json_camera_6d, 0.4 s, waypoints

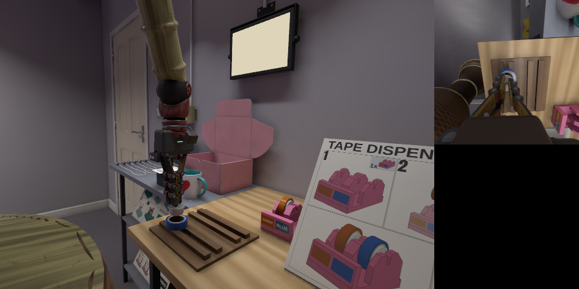R -112 140 588, -1 99 11, 75 -6 66, 6. Base. Camera 308, 2 -99 -12
{"arm": {"position": [-0.112, 0.140, 0.588], "rotation": [-0.661, -0.093, 0.745, 0.751, -0.064, 0.658], "gripper": 0.006}, "base": [0.000, 0.000, 0.000]}

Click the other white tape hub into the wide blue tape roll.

{"arm": {"position": [-0.112, 0.164, 0.591], "rotation": [-0.667, -0.103, 0.738, 0.745, -0.064, 0.664], "gripper": 0.000}, "base": [0.000, 0.000, 0.000]}
